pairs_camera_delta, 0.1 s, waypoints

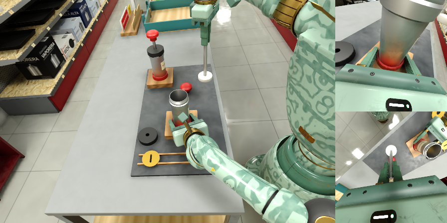R 124 -233 665, 13 66 74, -44 71 -56, 11. L 50 31 750, -23 -40 89, 95 -29 11, 70. Base. Camera 1383, -12 -67 -73

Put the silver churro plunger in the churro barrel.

R: position x=-43 y=+19 z=-82 rotation rx=-1.1 ry=-4.8 rz=-5.1 grip=-11 | L: position x=+0 y=+2 z=+1 rotation rx=-0.3 ry=+0.5 rz=-0.4 grip=-11 | base forward=+0 left=+0 turn_left=+0.0
